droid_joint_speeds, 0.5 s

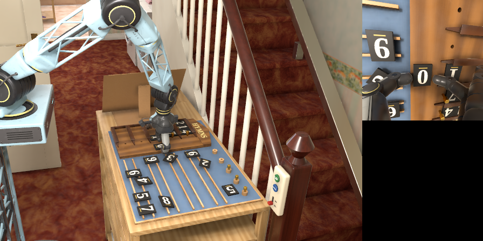R joints 23 51 36 119 -47 25 -51, 610 110 34, -2 16 -99, -12 98 16, 44, tips 0 -35 158, 30 124 158, 0 33 160, -30 123 158. Torso joints 637. Camera 387 -1372 936, 18 87 -46, 98 -19 3

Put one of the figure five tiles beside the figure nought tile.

[-0.18, 0.00, -0.01, -0.02, -0.02, -0.02, 0.19, 0.71, 0.000, 0.000, 0.000, 0.000, 0.000, 0.000, 0.000, 0.000, 0.000, 0.000, 0.000, 0.000, 0.001]
